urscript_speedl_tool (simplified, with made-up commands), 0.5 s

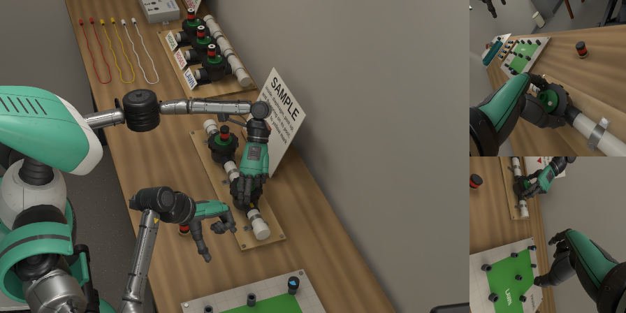R -1 1071 853, 42 87 -28, 56 0 83, 56, tips 15 -2 124, 15 95 125, 6 43 74, -10 40 66, -21 39 59. L 70 1233 1174, 0 100 -1, 17 1 98, 82, tips 25 1 124, 22 -98 125, 5 -94 125, -10 -43 56, -22 -42 51. Base. Camera 1317, 2 69 72, 100 -3 0

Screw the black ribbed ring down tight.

right: speedl(in_tool([0.000, 0.000, 0.000, 0.00, 0.00, 0.00]), a=5)
right: rq_move(103)
right: set_thumb([0.000, 0.000, 0.000])
right: set_index([0.000, 0.000, 0.000])
right: set_middle([0.000, 0.000, 0.000])
right: set_ring([0.000, 0.000, 0.000])
right: set_little([0.000, 0.000, 0.000])
left: speedl(in_tool([0.000, 0.000, -0.001, 0.00, 0.00, 0.04]), a=5)
left: rq_move(80)
left: set_thumb([-0.017, -0.001, -0.002])
left: set_index([0.002, 0.002, 0.002])
left: set_middle([0.003, 0.000, 0.000])
left: set_ring([0.000, 0.000, 0.000])
left: set_little([0.000, 0.000, 0.000])
set_base([0.000, 0.000, 0.002])
